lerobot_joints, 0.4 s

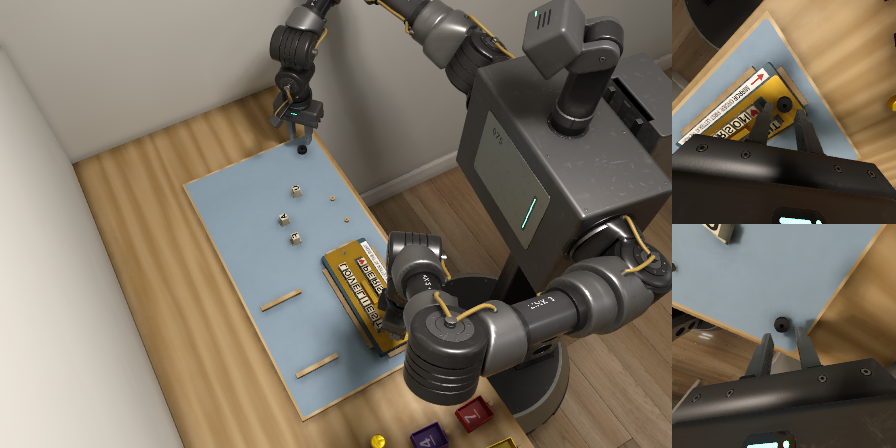R joints 116 67 -129 120 -73 2 -90, 401 -455 883, 0 0 -100, 76 -65 0, 31. L joints 109 11 -114 130 -63 2 163, 376 103 899, 0 0 -100, 67 74 0, 31. Torso joints 694. Base. Camera 655 539 2061, -18 -51 -84, -94 34 -1
{"right_j1.pos": 116.3, "right_j2.pos": 67.3, "right_j3.pos": -128.6, "right_j4.pos": 119.9, "right_j5.pos": -72.8, "right_j6.pos": 1.6, "right_j7.pos": -90.0, "right_grip.pos": 28, "left_j1.pos": 109.1, "left_j2.pos": 11.3, "left_j3.pos": -114.2, "left_j4.pos": 130.0, "left_j5.pos": -62.6, "left_j6.pos": 1.9, "left_j7.pos": 162.9, "left_grip.pos": 28, "t1.pos": 693.9, "forward.pos": 0.0, "left.pos": 0.0, "turn_left.pos": 0.0}

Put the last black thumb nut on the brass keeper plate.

{"right_j1.pos": 115.1, "right_j2.pos": 66.8, "right_j3.pos": -128.7, "right_j4.pos": 119.7, "right_j5.pos": -71.9, "right_j6.pos": 0.9, "right_j7.pos": -89.8, "right_grip.pos": 33, "left_j1.pos": 108.2, "left_j2.pos": 11.2, "left_j3.pos": -114.7, "left_j4.pos": 129.5, "left_j5.pos": -62.6, "left_j6.pos": 1.0, "left_j7.pos": 162.5, "left_grip.pos": 28, "t1.pos": 693.8, "forward.pos": 0.0, "left.pos": 0.0, "turn_left.pos": 0.0}
